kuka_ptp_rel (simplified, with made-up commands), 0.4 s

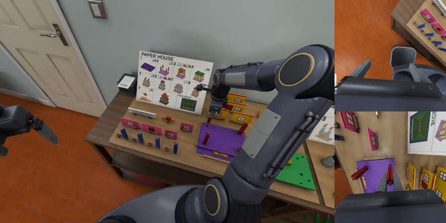R joints 16 21 -3 102 -23 52 -62, 424 -366 138, -1 0 -100, 83 -55 -1, 15. L joints -17 -8 -8 100 -21 91 9, 324 277 362, 0 0 -100, 0 -100 0, 110. Torso joints 478. Base. Camera 45 -22 726, 60 -18 -78, -29 -96 0

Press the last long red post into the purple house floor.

R: PTP_REL {A1 0.18, A2 0.31, A3 -0.09, A4 0.20, A5 -0.09, A6 -0.59, A7 -0.02}
R: GRIP(0.4)
L: PTP_REL {A1 -0.01, A2 -0.07, A3 0.02, A4 0.04, A5 -0.01, A6 0.02, A7 0.03}
